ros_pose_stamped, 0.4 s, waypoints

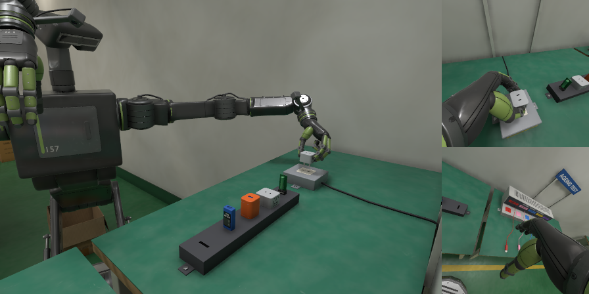R 421 -20 285, 0 0 -100, 100 0 0, 96, tips 15 -12 123, 21 106 124, 4 106 125, -13 107 122, -28 104 102. L 368 691 92, 22 -59 -78, -94 -35 -1, 34, tips 16 -20 124, 24 -69 125, 7 -69 125, -10 -43 56, -22 -42 51. Base. Camera 966 71 358, -86 43 -28, 44 90 1
right_pose: {position: {x: 0.4209, y: -0.0199, z: 0.2849}, orientation: {x: 0.707, y: 0.707, z: -0.001, w: 0.000}}
right_gripper: {position: 0.0960}
right_thumb: {thumb_x: 0.0149, thumb_y: -0.0120, thumb_z: 0.1231}
right_index: {index_x: 0.0211, index_y: 0.1057, index_z: 0.1242}
right_middle: {middle_x: 0.0039, middle_y: 0.1063, middle_z: 0.1253}
right_ring: {ring_x: -0.0125, ring_y: 0.1067, ring_z: 0.1216}
right_little: {little_x: -0.0282, little_y: 0.1044, little_z: 0.1022}
left_pose: {position: {x: 0.3684, y: 0.6909, z: 0.0917}, orientation: {x: 0.775, y: -0.537, z: 0.275, w: 0.187}}
left_gripper: {position: 0.0344}
left_thumb: {thumb_x: 0.0159, thumb_y: -0.0196, thumb_z: 0.1242}
left_index: {index_x: 0.0241, index_y: -0.0690, index_z: 0.1249}
left_middle: {middle_x: 0.0069, middle_y: -0.0690, middle_z: 0.1252}
left_ring: {ring_x: -0.0100, ring_y: -0.0429, ring_z: 0.0561}
left_little: {little_x: -0.0218, little_y: -0.0416, little_z: 0.0512}
base: {forward: 0.0000, left: 0.0000, turn_left: 0.000}

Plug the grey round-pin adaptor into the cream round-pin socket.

right_pose: {position: {x: 0.4208, y: -0.0198, z: 0.2849}, orientation: {x: 0.707, y: 0.707, z: -0.001, w: 0.001}}
left_pose: {position: {x: 0.3674, y: 0.6912, z: 0.0765}, orientation: {x: 0.779, y: -0.534, z: 0.273, w: 0.184}}
left_gripper: {position: 0.0200}
left_thumb: {thumb_x: 0.0179, thumb_y: -0.0426, thumb_z: 0.1192}
left_index: {index_x: 0.0224, index_y: -0.0590, index_z: 0.1229}
left_middle: {middle_x: 0.0059, middle_y: -0.0580, middle_z: 0.1222}
left_ring: {ring_x: -0.0102, ring_y: -0.0431, ring_z: 0.0559}
left_little: {little_x: -0.0217, little_y: -0.0415, little_z: 0.0504}
